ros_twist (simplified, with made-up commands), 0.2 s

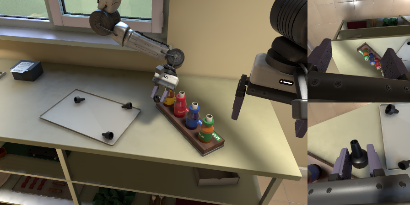R 129 -111 161, 66 -14 -74, 0 -98 18, 31. L 483 234 457, 0 0 -100, 0 -100 0, 94. Base. Camera 849 169 718, -74 -31 -60, -40 92 2

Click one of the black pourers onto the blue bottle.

right_twist: {linear: {x: -0.034, y: 0.155, z: 0.072}, angular: {x: 0.10, y: -0.69, z: -0.08}}
right_gripper: {position: 0.020}
left_twist: {linear: {x: 0.000, y: 0.000, z: 0.000}, angular: {x: 0.00, y: 0.00, z: 0.00}}
left_gripper: {position: 0.094}
cmd_vel: {linear: {x: 0.000, y: 0.000}, angular: {z: 0.00}}
